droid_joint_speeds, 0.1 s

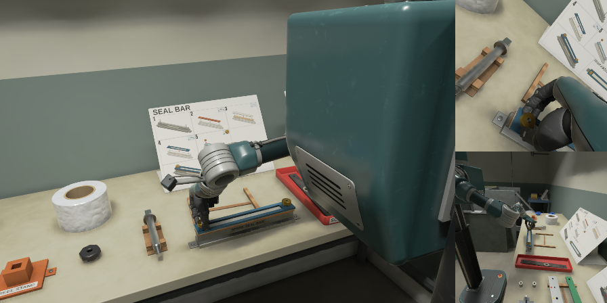R joints 61 6 -96 97 23 -86 93, 456 164 66, -1 1 -100, 100 7 -1, 17, tips 13 30 124, 24 62 126, 6 62 125, -10 43 56, -22 42 51. Torso joints 764. Camera -214 289 526, 89 -27 -37, -31 -95 -5

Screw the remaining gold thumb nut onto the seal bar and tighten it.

[0.00, 0.00, 0.00, 0.00, 0.00, 0.00, 0.00, 0.98, 0.000, 0.000, 0.000, 0.000, 0.000, 0.000, 0.000, 0.000, 0.000, 0.000, 0.000, 0.000, 0.000, 0.000, 0.000, 0.000]
